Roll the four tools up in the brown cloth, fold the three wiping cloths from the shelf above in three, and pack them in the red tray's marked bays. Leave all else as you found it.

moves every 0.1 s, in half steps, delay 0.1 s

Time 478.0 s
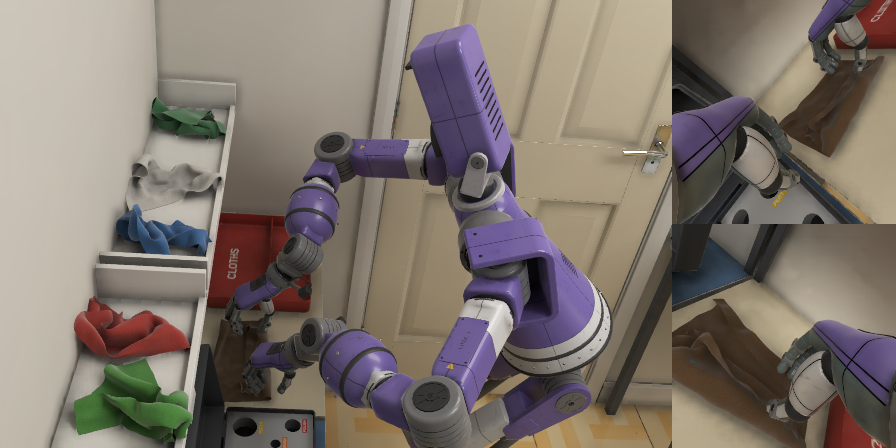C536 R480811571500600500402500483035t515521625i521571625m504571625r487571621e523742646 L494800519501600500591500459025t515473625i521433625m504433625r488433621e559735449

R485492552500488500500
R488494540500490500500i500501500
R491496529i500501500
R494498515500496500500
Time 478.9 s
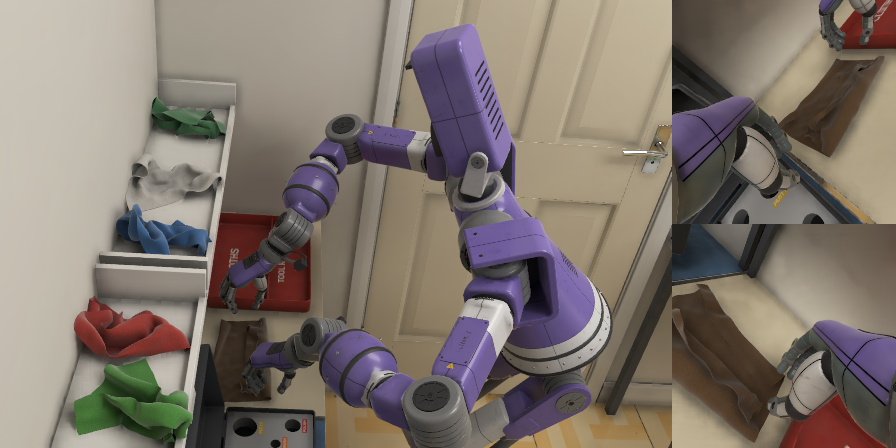C536 R475808584500600500404500471033t515523624i521571625m504571625r487571621e528737658 L494800519500600500591500459025t515473625i521433625m504433625r488433621e559734449

L486508523500486500500
L482510530500482500500
L478514538500478502500
L477514542500474502500
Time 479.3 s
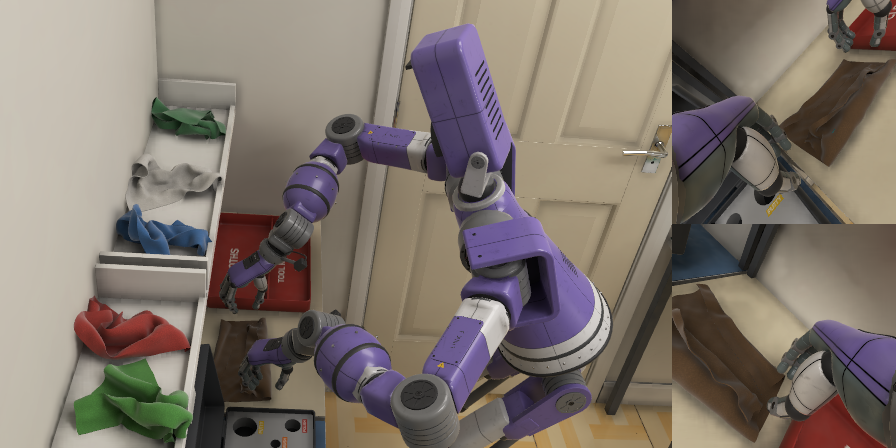C536 R475808584500600500404500472033t515523624i521571625m504571625r487571621e528737658 L492802524501600500595499468030t515476625i521430625m504430625r488430621e554737453

L475514541500474500500
L468516537500476500500
L450522524500482502500
L433524510499490504500e466512535
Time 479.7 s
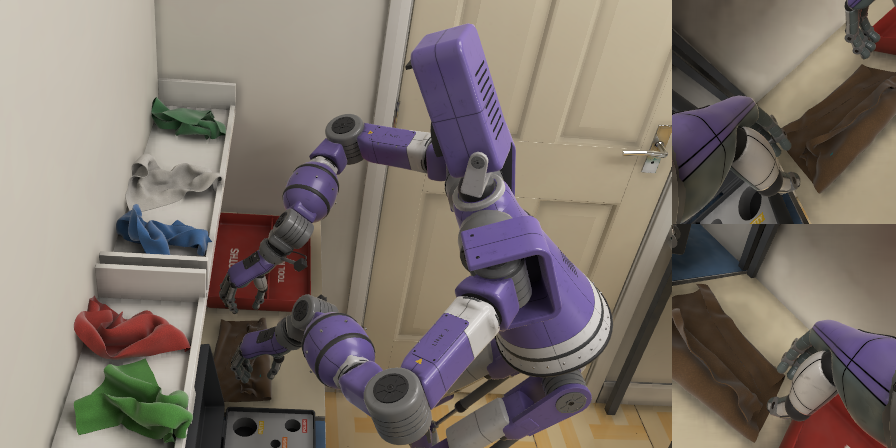C536 R475808584500600500404500472033t515523624i521571625m504571625r487571621e528737658 L486805532501600500599500485031t515476625i521430625m504430625r488430621e544743461

L423524501500494506500e469508533
L422524499500496506500e473510532
L422526499500496506500e472514536
L424528499500496506500e474514537
